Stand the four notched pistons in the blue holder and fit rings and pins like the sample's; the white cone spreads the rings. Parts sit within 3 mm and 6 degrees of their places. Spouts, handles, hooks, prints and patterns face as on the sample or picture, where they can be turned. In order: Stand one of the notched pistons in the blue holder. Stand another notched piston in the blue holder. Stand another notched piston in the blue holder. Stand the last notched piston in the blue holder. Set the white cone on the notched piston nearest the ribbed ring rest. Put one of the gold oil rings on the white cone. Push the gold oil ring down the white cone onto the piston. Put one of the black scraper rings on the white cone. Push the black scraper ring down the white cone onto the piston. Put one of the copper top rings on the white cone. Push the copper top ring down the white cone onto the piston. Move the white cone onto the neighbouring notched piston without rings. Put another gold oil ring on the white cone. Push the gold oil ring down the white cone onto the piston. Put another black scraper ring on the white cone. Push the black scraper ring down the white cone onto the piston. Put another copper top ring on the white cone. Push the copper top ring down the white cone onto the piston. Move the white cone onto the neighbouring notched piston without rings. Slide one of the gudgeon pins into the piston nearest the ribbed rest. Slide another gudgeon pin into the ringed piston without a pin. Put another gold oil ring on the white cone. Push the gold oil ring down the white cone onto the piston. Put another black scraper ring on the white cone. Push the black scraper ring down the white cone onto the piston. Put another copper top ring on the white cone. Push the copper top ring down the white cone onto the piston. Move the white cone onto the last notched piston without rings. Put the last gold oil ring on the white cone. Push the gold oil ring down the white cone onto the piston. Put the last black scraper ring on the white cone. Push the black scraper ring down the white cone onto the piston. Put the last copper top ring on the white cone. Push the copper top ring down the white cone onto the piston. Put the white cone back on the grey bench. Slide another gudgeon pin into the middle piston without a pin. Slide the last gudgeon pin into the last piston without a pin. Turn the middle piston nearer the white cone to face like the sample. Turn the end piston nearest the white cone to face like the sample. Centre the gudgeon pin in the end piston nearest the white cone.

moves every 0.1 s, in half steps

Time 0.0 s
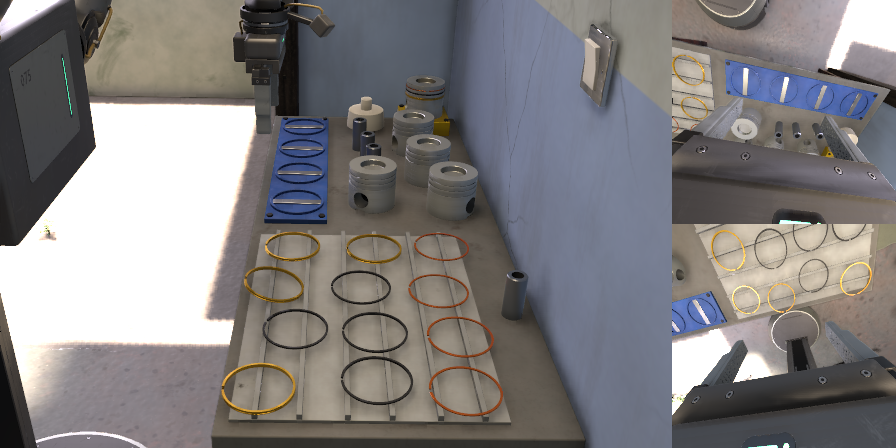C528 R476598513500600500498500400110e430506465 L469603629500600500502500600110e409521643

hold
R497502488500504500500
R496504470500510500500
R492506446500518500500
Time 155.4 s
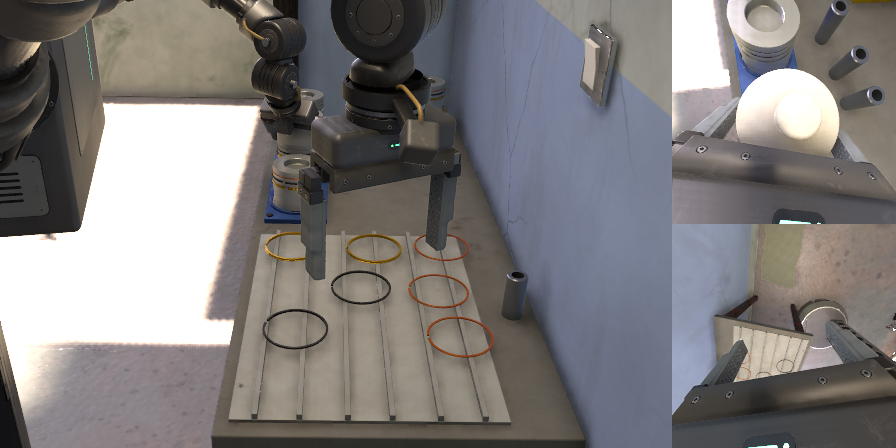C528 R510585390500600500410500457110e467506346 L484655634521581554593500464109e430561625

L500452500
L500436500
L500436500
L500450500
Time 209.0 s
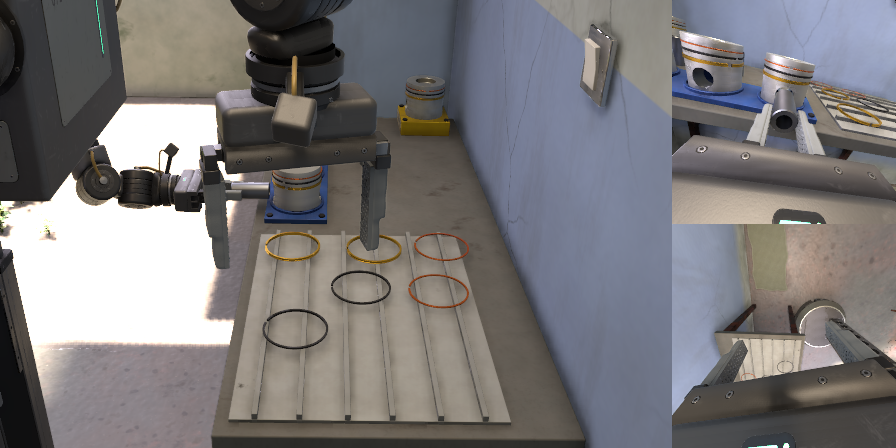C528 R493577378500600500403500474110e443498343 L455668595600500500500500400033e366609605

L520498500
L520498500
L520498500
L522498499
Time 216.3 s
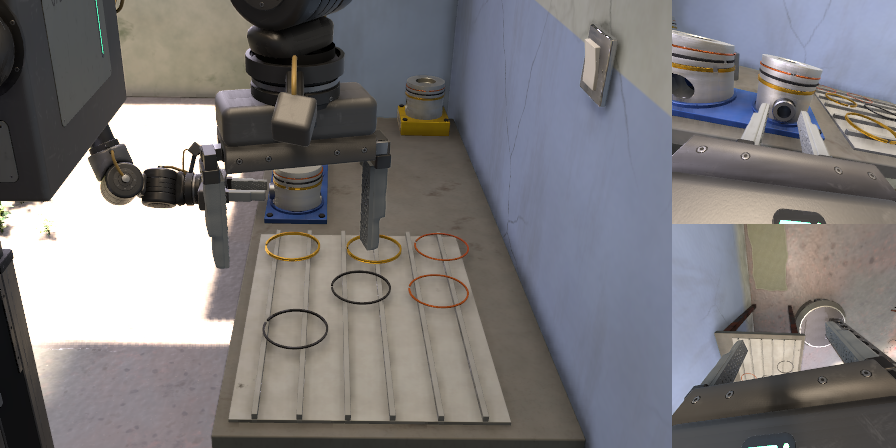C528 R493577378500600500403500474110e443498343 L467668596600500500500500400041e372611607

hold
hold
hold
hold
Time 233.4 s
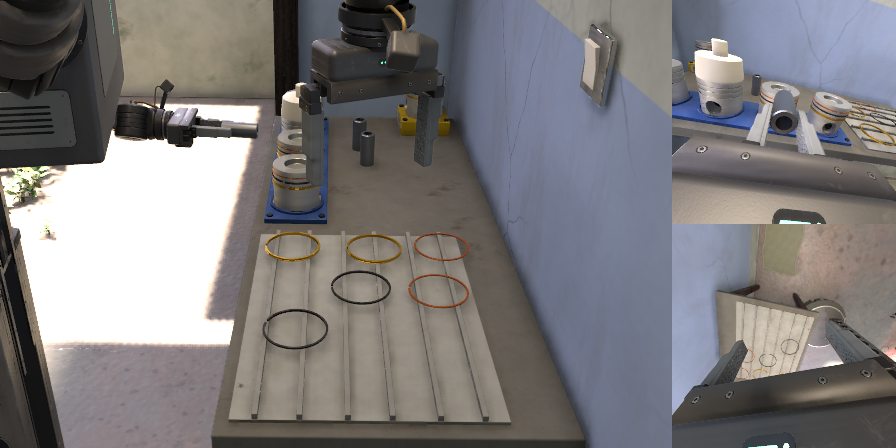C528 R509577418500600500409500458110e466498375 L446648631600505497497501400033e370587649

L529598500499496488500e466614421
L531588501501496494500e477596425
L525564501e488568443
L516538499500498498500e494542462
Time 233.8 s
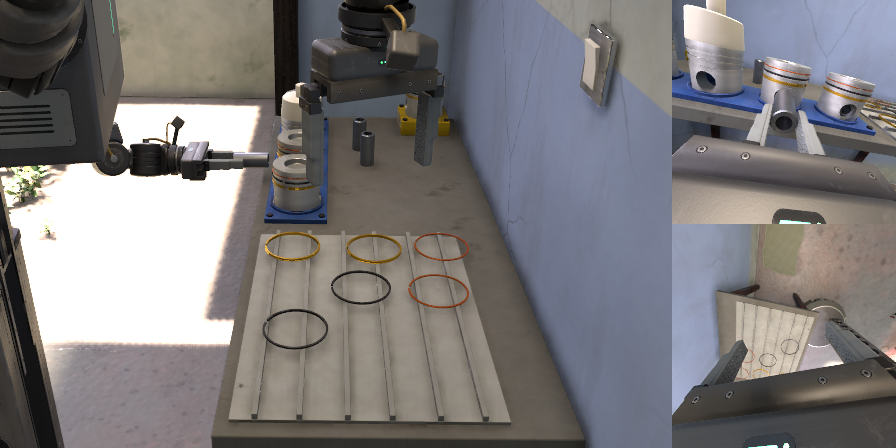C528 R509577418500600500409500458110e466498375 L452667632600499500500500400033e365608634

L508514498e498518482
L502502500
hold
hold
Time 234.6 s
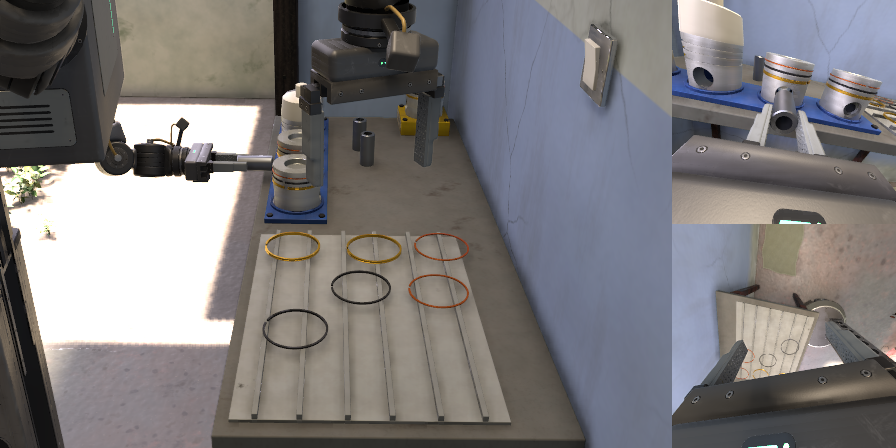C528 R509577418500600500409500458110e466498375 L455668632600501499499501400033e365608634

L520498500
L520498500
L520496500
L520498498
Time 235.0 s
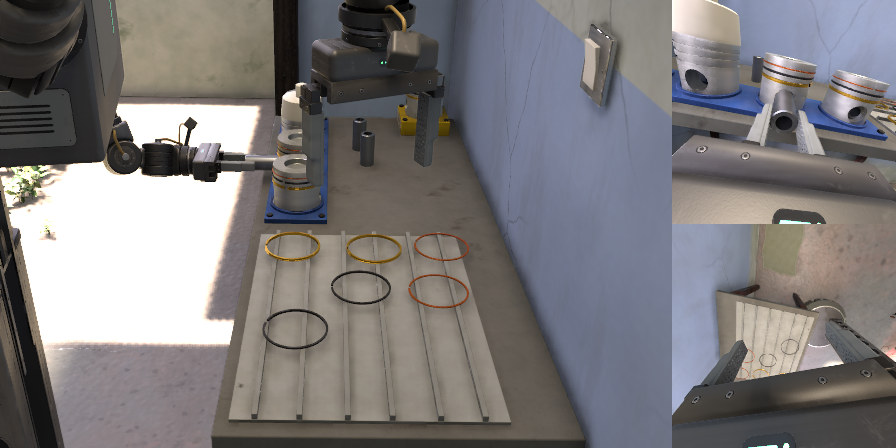C528 R509577418500600500409500458110e466498375 L459668632600501499499501400033e368609635

L520498498
L526498498
L534498499
R506504499 L542498497
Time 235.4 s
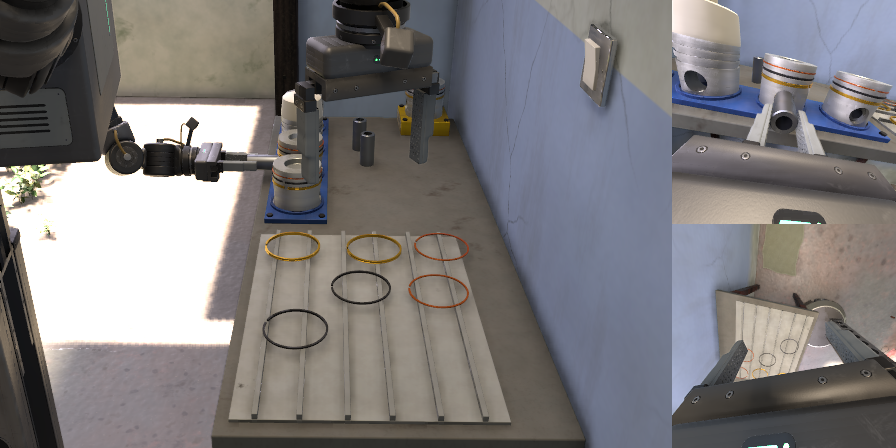C528 R508576418501600500410500457110e466498375 L460668632600501500500501400033e368609635

R507504496 L540500497
hold
hold
hold
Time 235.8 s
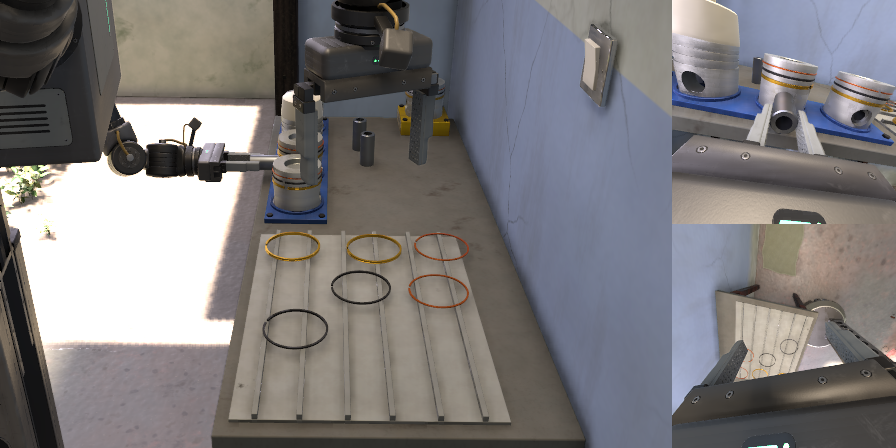C528 R508576418501600500409501458110e466498374 L461668632600500500500501400033e369610634

L536500498
R510504500 L544500496
R510504500 L549500498
L551500497
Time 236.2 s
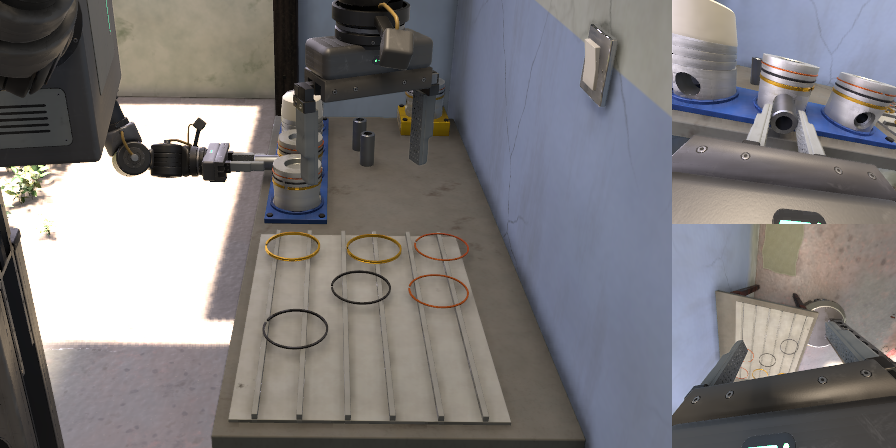C528 R508576418501600500409500458110e466498374 L464668632600500500500501400033e371610634

R511504502 L549500498
L549500498
L551500497
L551500497
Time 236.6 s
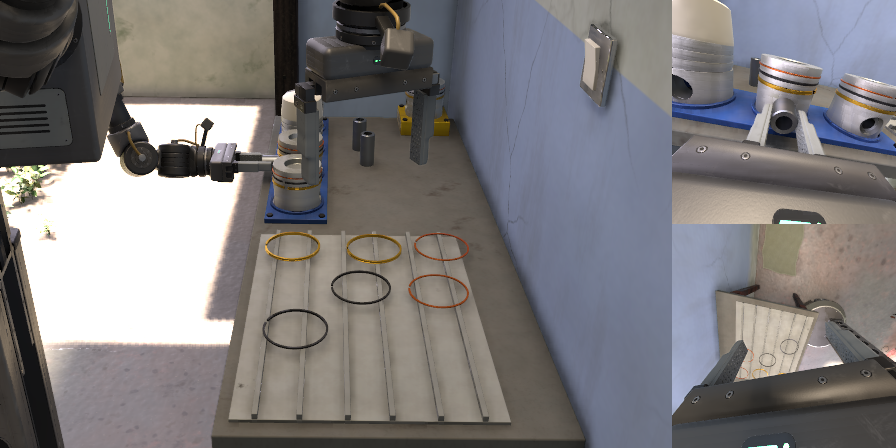C528 R508576418501600500409500458110e466498375 L468668632600500500500501400033e373611634

L549500498
L547500498498502500500
L542500497
hold
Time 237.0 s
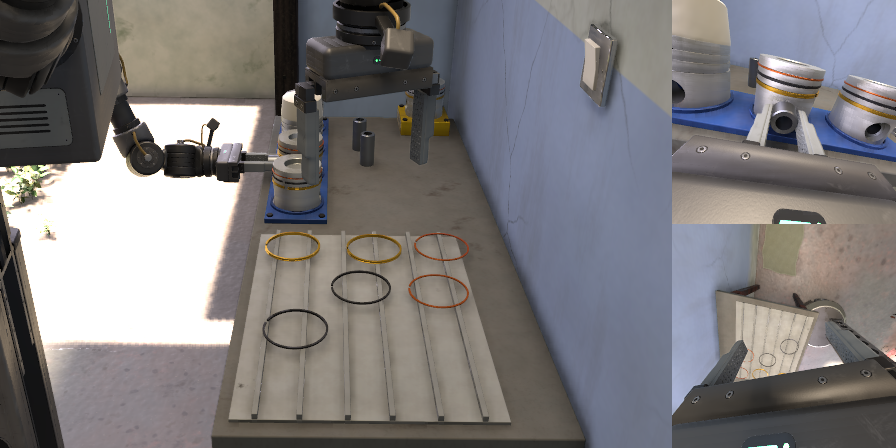C528 R508576418501600500409500458110e466498375 L471668632600500500500501400033e374612634

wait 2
L522500497
L514500497
L508500498
L503500497500502502510
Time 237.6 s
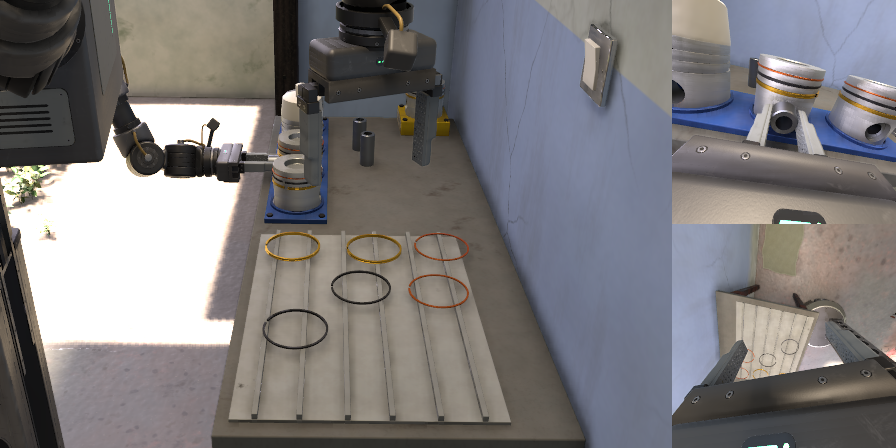C528 R509577418500600500409500458110e466498375 L471668632600500500500501400033e374612634

L503500497500502502508
L503500497
hold
R500500502 L498500500
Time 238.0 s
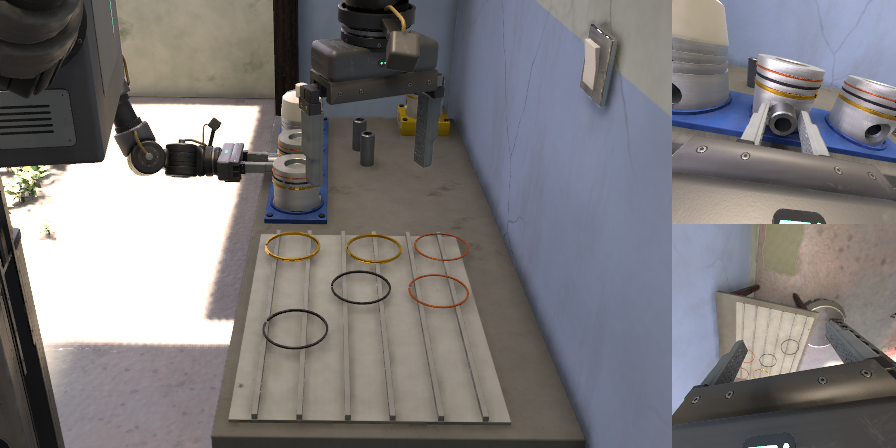C528 R509577418500600500409500458110e466498374 L472668632600501500500501400041e375611635

R500500502 L488500501
L480500500
L480500500
L484500500
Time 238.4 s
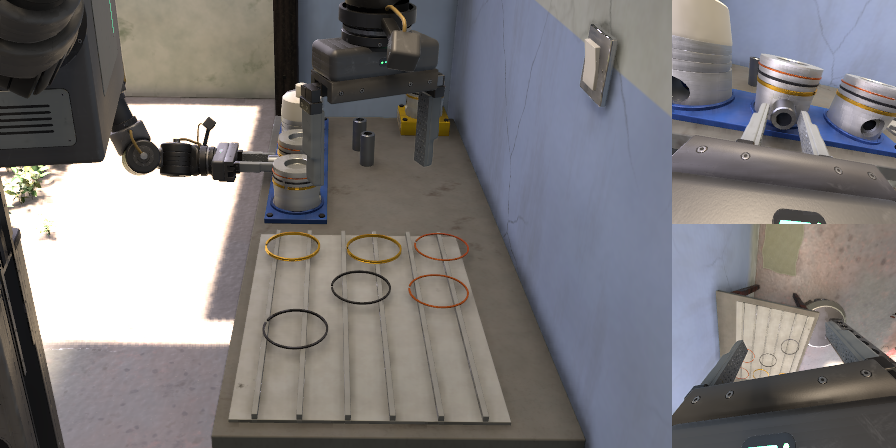C528 R509577418500600500409500458110e466498375 L469668632600501500500501400041e373610635

R500500498
hold
hold
L500500500500500500477
hold
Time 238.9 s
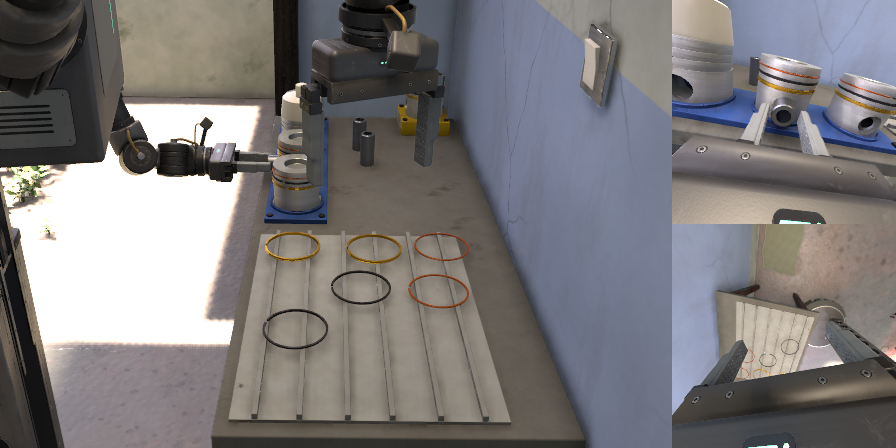C528 R509577418500600500409500458110e466498375 L467668632600501499499501400041e372610635

hold
hold
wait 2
L504500499
L512500499
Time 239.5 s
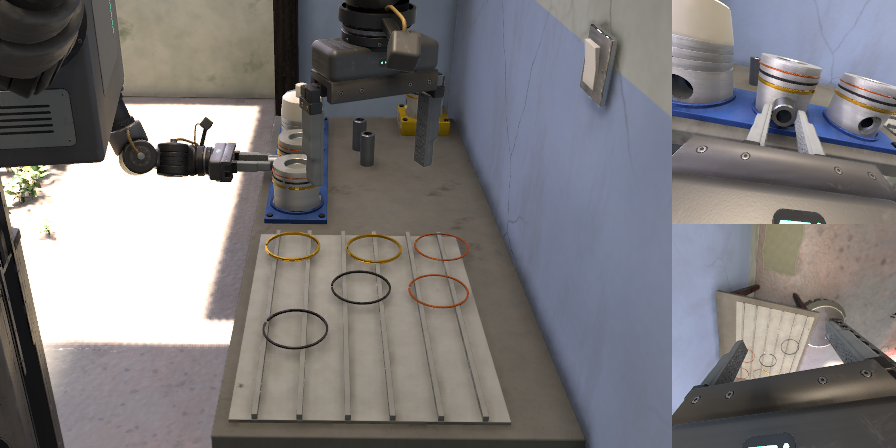C528 R509577418500600500409500458110e466498375 L467668632600501500500501400033e372610635

L518500500
L526500498
L533500499
R506504499 L540500497
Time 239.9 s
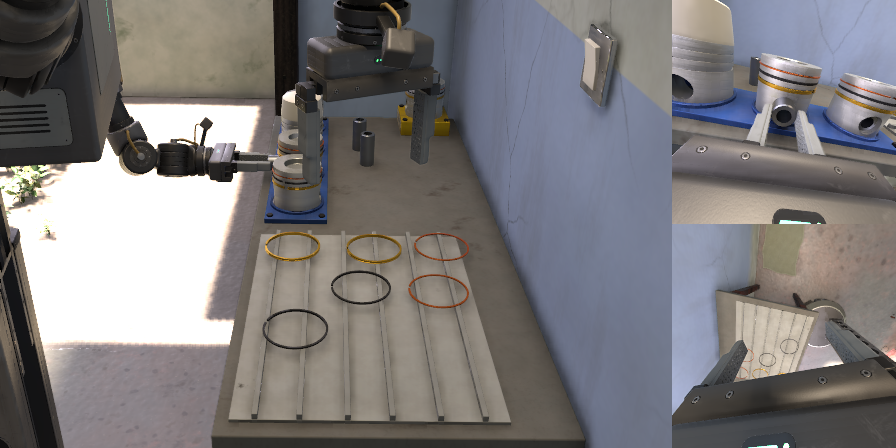C528 R508576418501600500410500457110e467498375 L467668632600501500500501400033e372611635

R507504496 L547500498
L551500497
L547500498
L540500497
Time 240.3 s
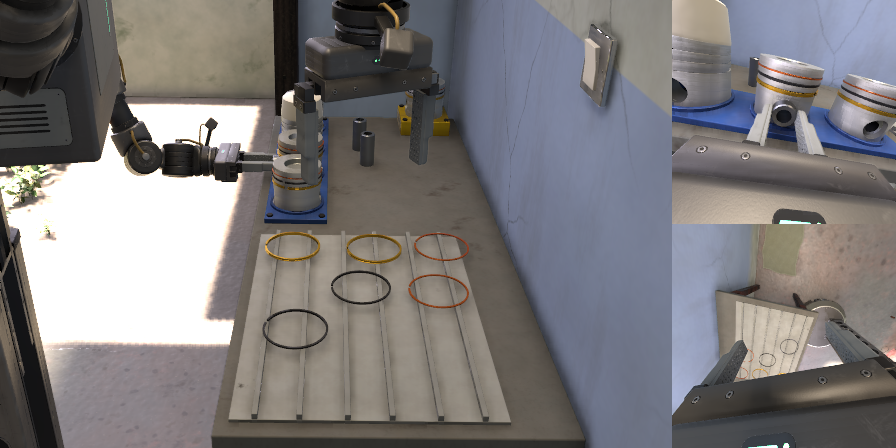C528 R508576418501600500410501457110e466498374 L470668632600501500500501400033e374611635

hold
hold
hold
L538500498
L542500497
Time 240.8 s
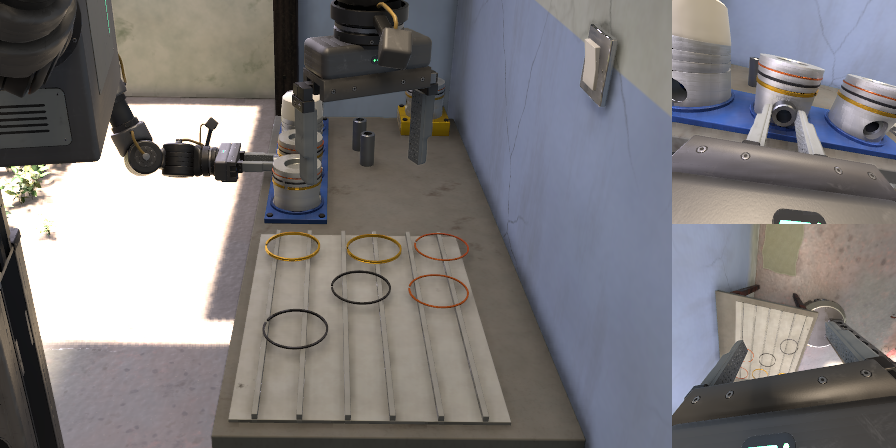C528 R508576418501600500409501458110e466498374 L470668632600501500500501400033e374611635

R511504502
R513504503 L540500497
R515506501 L542500497
hold
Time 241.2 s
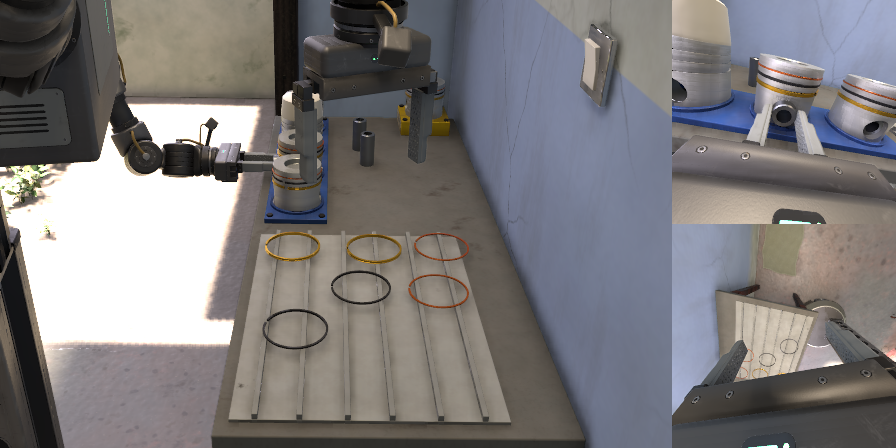C528 R508576418501600500409501458110e466498375 L470668632600501500500501400033e374611635

R512506497
L547500498
L551500497
hold
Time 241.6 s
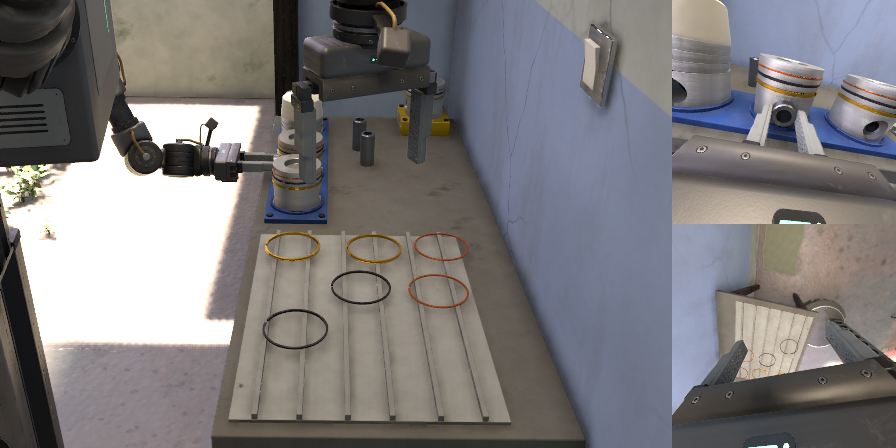C528 R507576418501600500409501457110e466498375 L470668632600501500500501400033e374611635

L551500497
R514506499
L551500497
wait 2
L551498497
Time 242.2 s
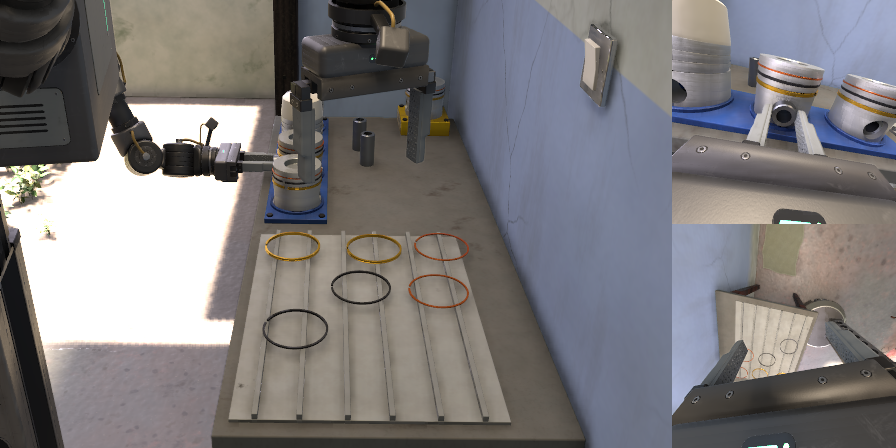C528 R507576418501600500410501457110e466498375 L470668632600501500500501400033e374611635

hold
hold
L553500497
L553504497
L510504500500500502500 B500500500
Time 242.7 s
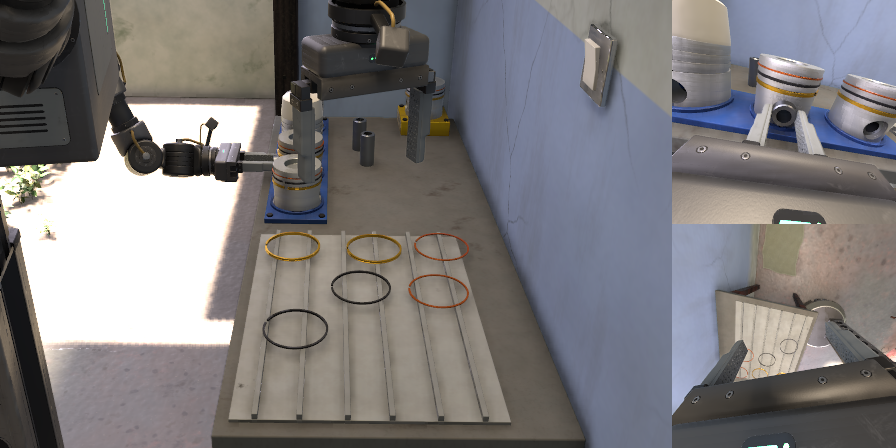C528 R507576418501600500410501457110e466498375 L470668632600501500500501400033e374612635

hold
hold
L512504499
R501498504
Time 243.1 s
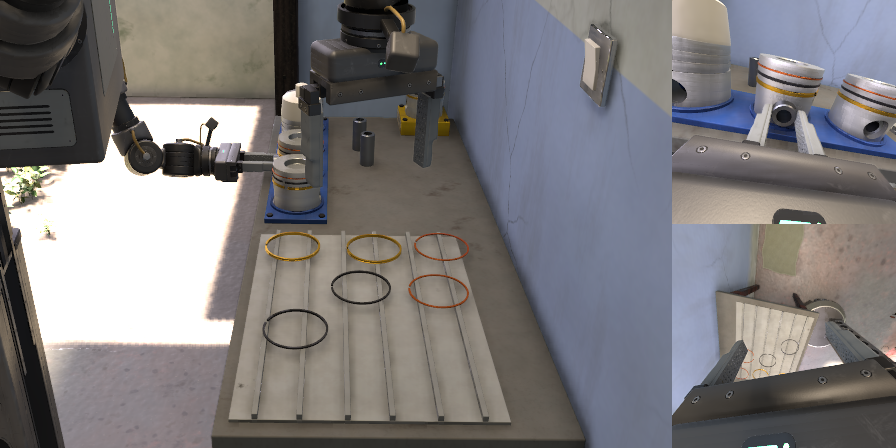C528 R509577418500600500409500458110e466498374 L470668632600501500500501400033e374611635

L510504500
L504504499
L496504499498500502500
L488502501
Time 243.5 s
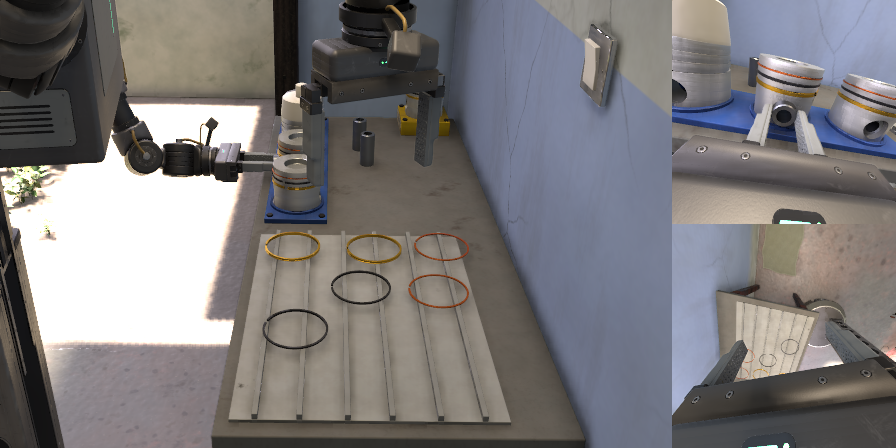C528 R510577418500600500409500458110e466498375 L470668632600501500500501400033e373611635

L484502500
hold
L490504500498500500500
R498500498
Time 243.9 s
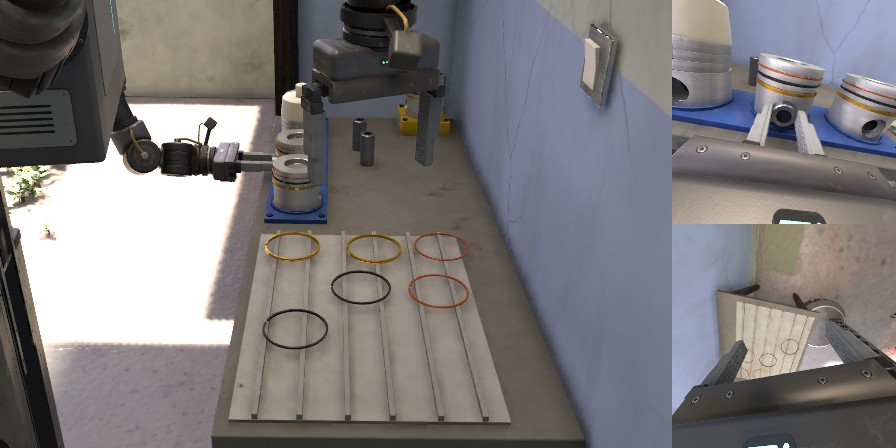C528 R510577418500600500409500458110e466498375 L469668632600501500500501400033e373611635

hold
L490502500
L496504501
R496498499 L506504499
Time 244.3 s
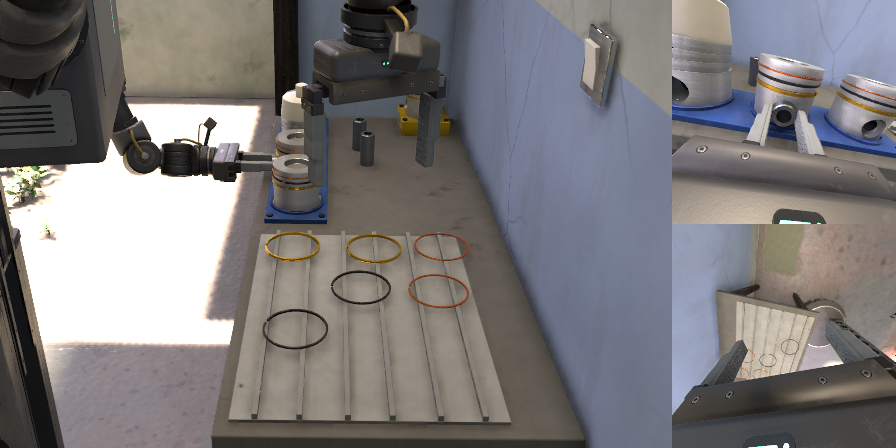C528 R510577418500600500410500457110e467498375 L469668632600501500500501400033e373611635

L512504499
L518504500
L523504501
L525504501
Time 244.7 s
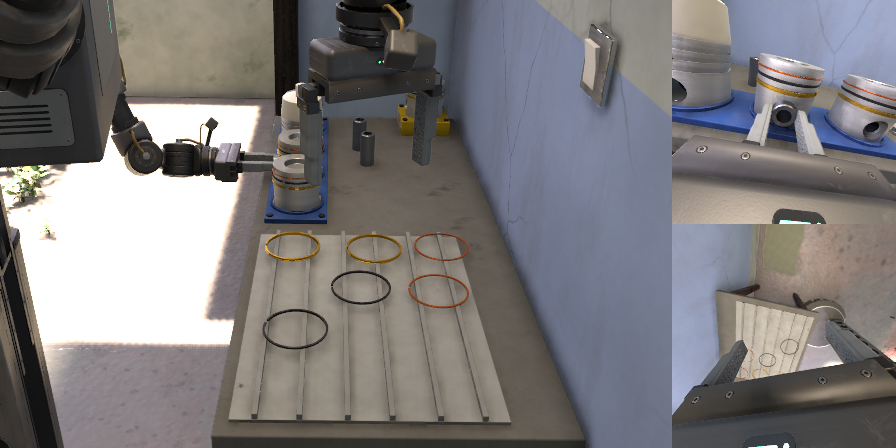C528 R509577418500600500410500457110e467498375 L470668632600501500500501400033e373611635

R502502502 L527504500
R504502501
L527504500498500500500
hold
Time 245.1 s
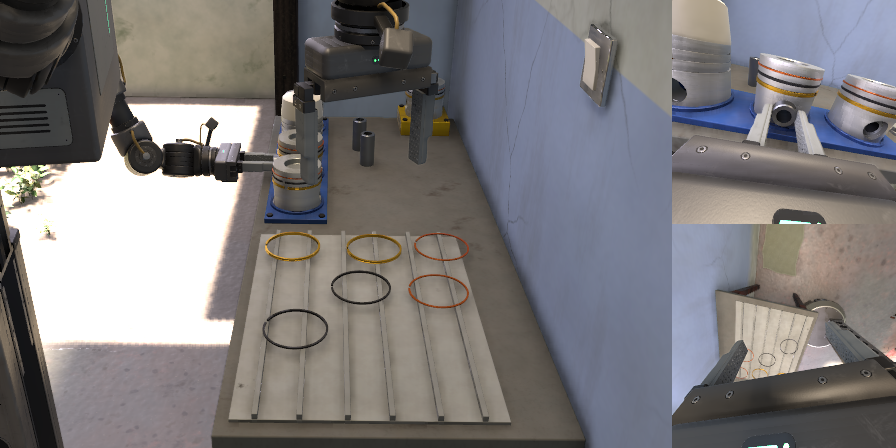C528 R508576418501600500410501457110e466498374 L470668632600501500500500400033e373611634

hold
L533504499
L536504498
R511504502
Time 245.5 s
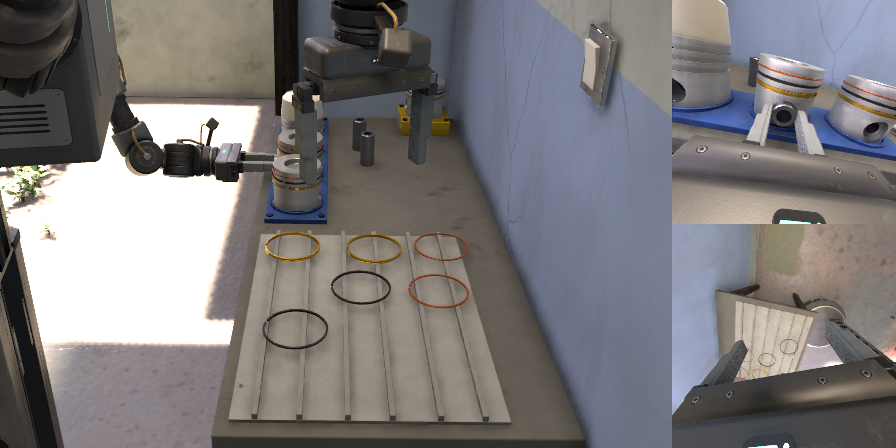C528 R508576418501600500410501457110e466498374 L471668632600500500500500400033e374612634

hold
hold
hold
R511504502 L520504498
L508504498
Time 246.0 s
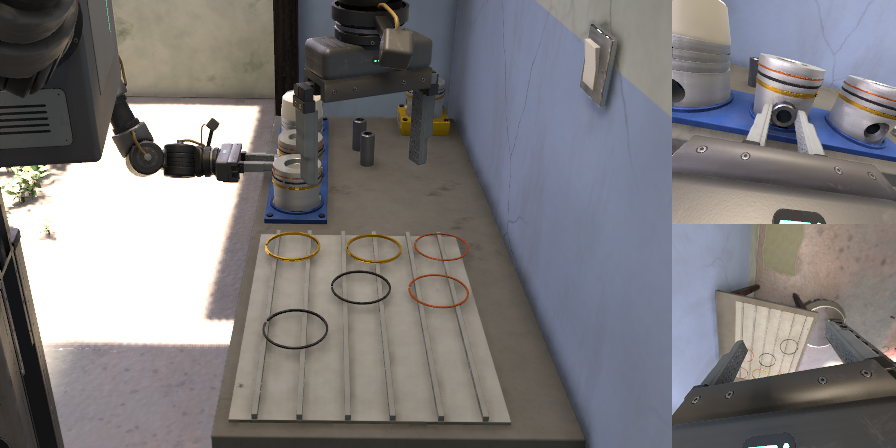C528 R508577418500600500410500457110e466498374 L471668632600500500500500400033e374612634

L500504498
L495504497498502502510
R502500502 L493504497498502502508
L493504497
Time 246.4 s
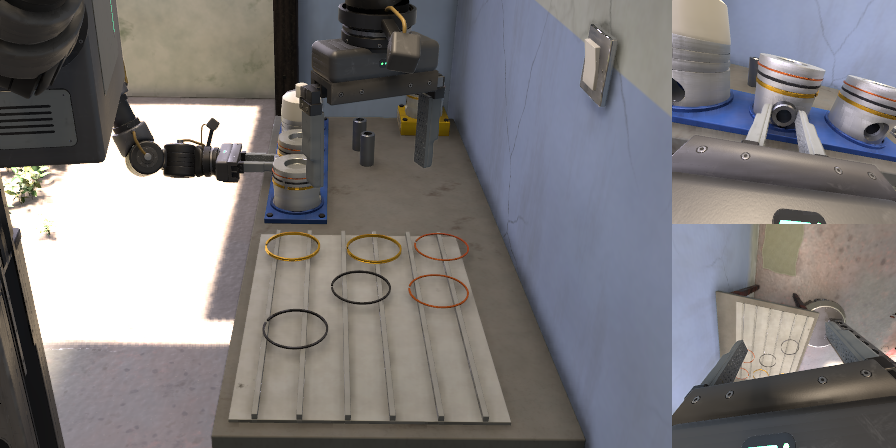C528 R509577418500600500409500458110e466498374 L471668632600501500500500400034e374612634

L494504499
L496500501
L490500500
L484500500
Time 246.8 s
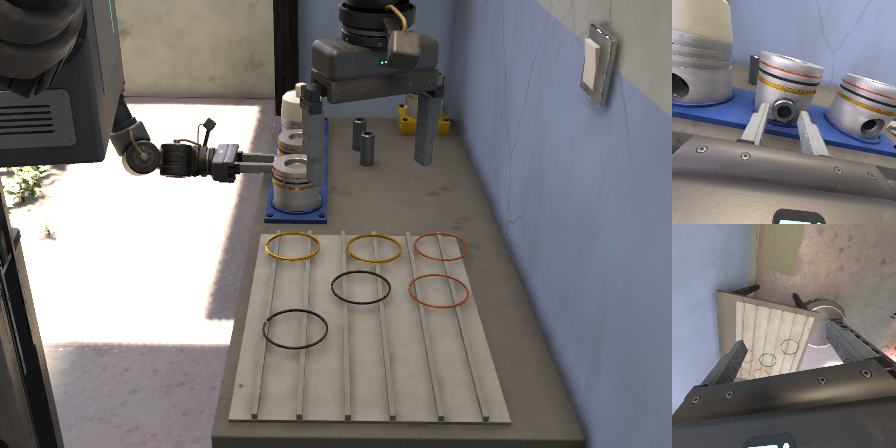C528 R509577418500600500410500457110e467498375 L468668632600501499499499400041e372611634

L482500500
R498500498 L485500499500500498500
hold
L498500498
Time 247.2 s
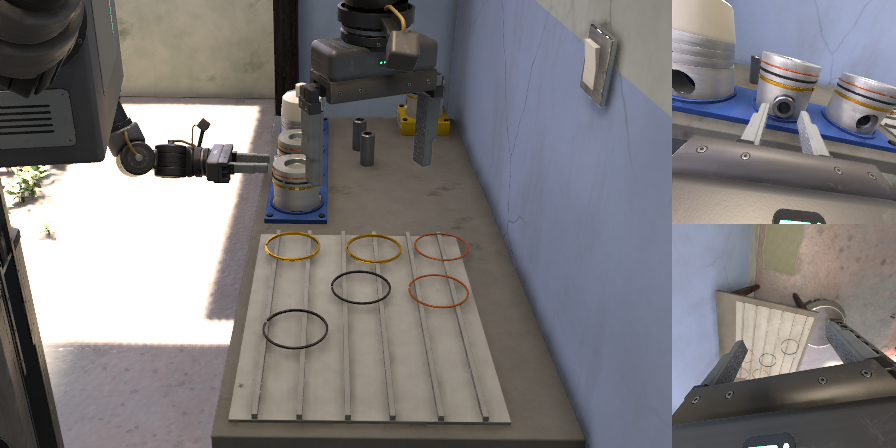C528 R509577418500600500410500457110e466498374 L466668632600501500500499400041e371611634

hold
L500500500500500500460
hold
hold
hold
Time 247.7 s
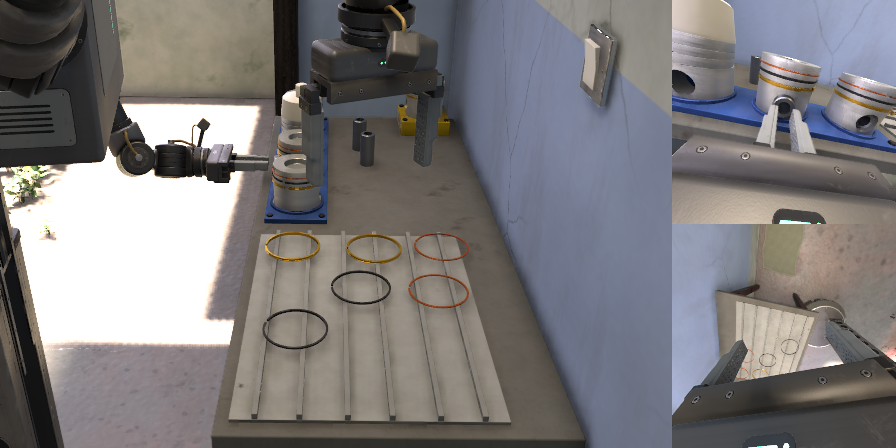C528 R509577418500600500410500457110e466498374 L466668632600501500500499400018e371611634

hold
hold
L504500499
L510500500
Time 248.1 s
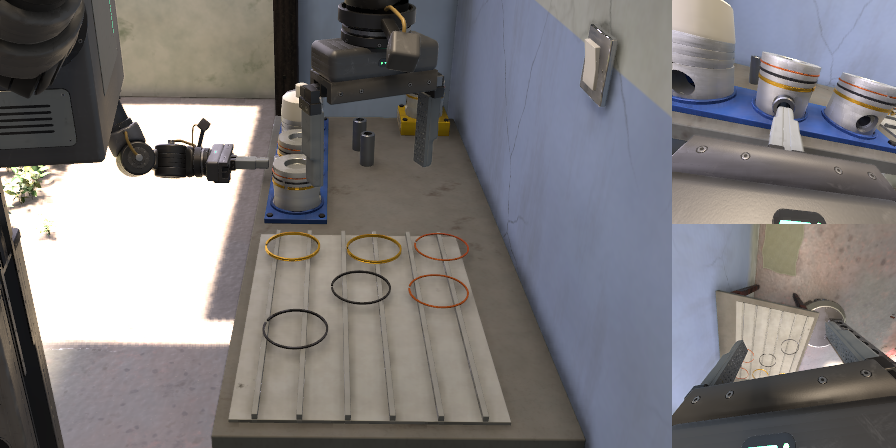C528 R509577418500600500410500457110e466498374 L466668632600501499499499400000e371611634

L516500500
L520500500
L522500499
L522500499
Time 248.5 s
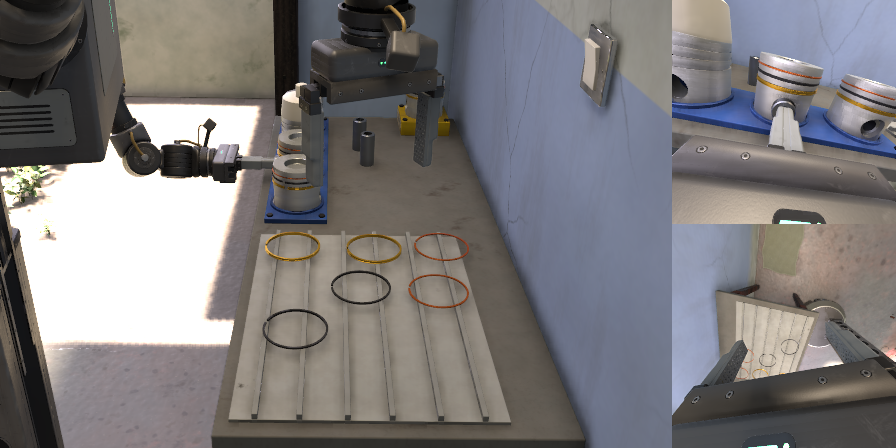C528 R509577418500600500410500457110e467498375 L469668632600500500500499400000e372612634

L531500499
L539500500
R508504498 L549502500
R510504498 L555500500
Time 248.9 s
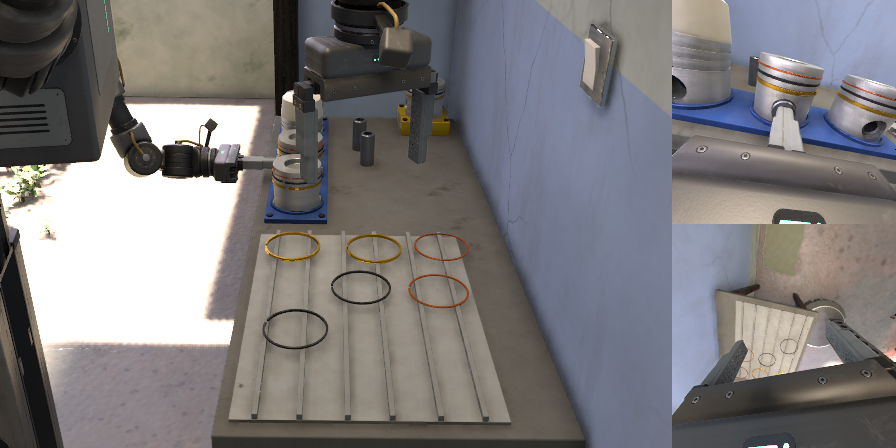C528 R508576418501600500410501457110e467498375 L470668632600500500500499400000e374612634

L551500499
hold
hold
hold
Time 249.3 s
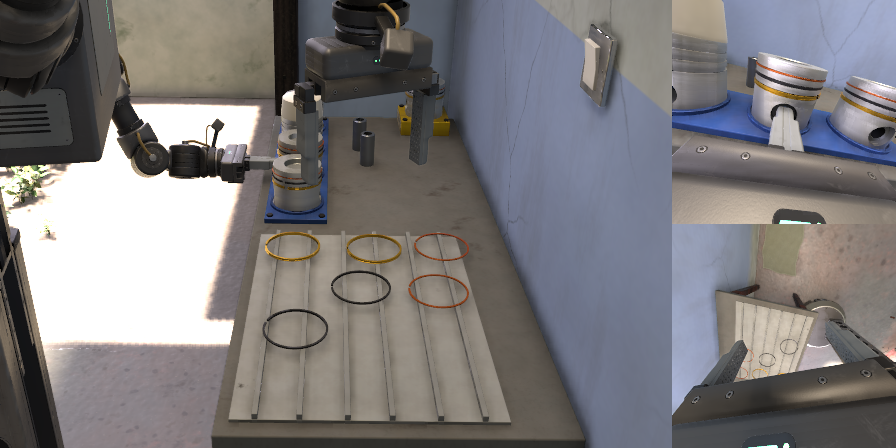C528 R508576418501600500410500457110e466498374 L474668632600500500500499400000e375613634

L529500500
R511504502 L518500498
L496500501
L477486499
